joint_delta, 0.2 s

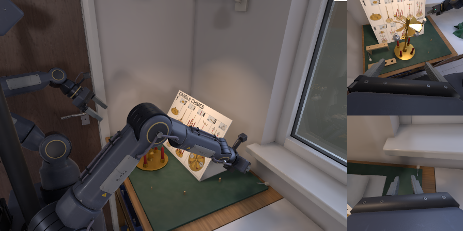R joints -21 52 -24 76 29 9 -34, 731 -117 120, 74 17 -66, 21 -98 -1, 32. L joints 6 -48 -11 131 3 55 -46, 264 282 283, 67 -25 -70, -35 -93 0, 110. Torso joints 498. Base. Camera 133 -667 717, 40 80 -44, 90 -44 2

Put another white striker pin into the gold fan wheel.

R460624335343526626653500 L499500499500500500499500 B500500500
